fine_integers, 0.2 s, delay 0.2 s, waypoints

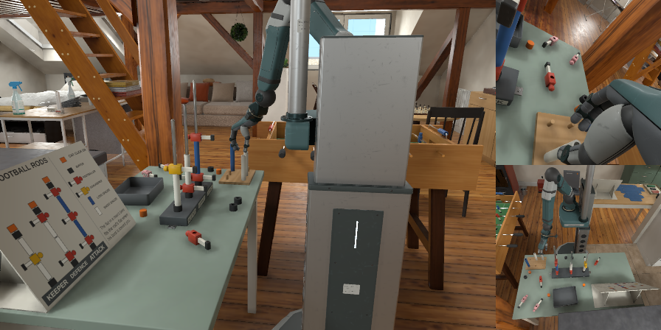R 297 389 156, -2 0 -100, 57 82 -1, 34, tips 15 22 125, 21 71 125, 4 71 126. Base. Camera -1102 175 504, 95 13 -28, 13 -99 0
29692,38896,15578,-9325,-29780,99,3399,1492,2227,12453,2081,7148,12514,381,7104,12553,0,0,0

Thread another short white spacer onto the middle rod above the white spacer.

32643,38289,16564,-9917,-29837,-76,3387,1478,2241,12453,2088,7197,12552,384,7099,12557,48,0,10
